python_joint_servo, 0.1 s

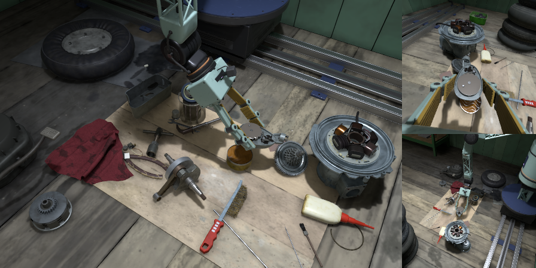R joints -17 103 84 -74 -46 -10, 589 413 134, -9 69 -72, 99 15 2, 81. Torso joints 9. Camera 1244 644 880, -56 -36 -74, -54 84 1
arm.servo_j([-0.294, 1.795, 1.457, -1.295, -0.796, -0.183])
arm.gripper.move(0.081)
torso.move(0.009)

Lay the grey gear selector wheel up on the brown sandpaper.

arm.servo_j([-0.311, 1.793, 1.572, -1.181, -0.844, -0.292])
arm.gripper.move(0.072)
